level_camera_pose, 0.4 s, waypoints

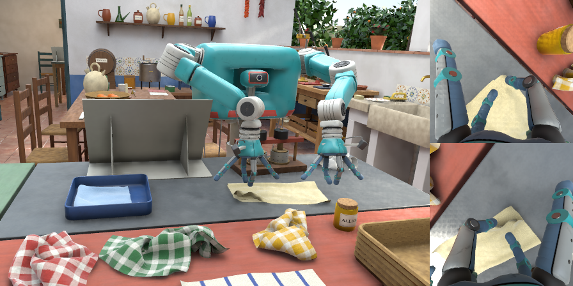R 114 389 1017, 2 99 -10, -25 10 96, 24, tips 0 -19 123, 96 0 108, 0 19 123, -92 0 112. L 371 385 1035, 4 94 -33, 19 -33 -93, 23, tips 0 18 123, 94 0 111, 0 -18 123, -94 0 110. Base. Camera 452, 1 26 96, 100 -4 0
R529597504502599490475510596024t500500500i500500500m500500500r500500500 L593596509504594467519467407023t500500500i500500500m500500500r500500500 B500500500

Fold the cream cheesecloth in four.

R529595504502599490474510596024r497500497 L594594509503595468519467407023t500501500i503500497m500499500r498500498
